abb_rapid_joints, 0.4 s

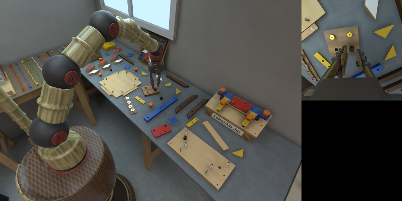R joints -6 35 22 72 0 50 -49, 720 77 80, 1 0 -100, 82 -57 1, 28. Torso joints 245. Base. Camera 43 -505 820, 51 48 -71, 67 -74 -1
MoveAbsJ [-6.3,35.4,22.1,72.1,0.1,49.6,-48.9], vmax, fine, tool0;
g_MoveTo 28.0;
Set_torso [244.7];
Set_base [0.0,0.0,0.0];

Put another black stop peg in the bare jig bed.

MoveAbsJ [-6.3,36.4,22.4,71.8,0.1,48.7,-48.8], vmax, fine, tool0;
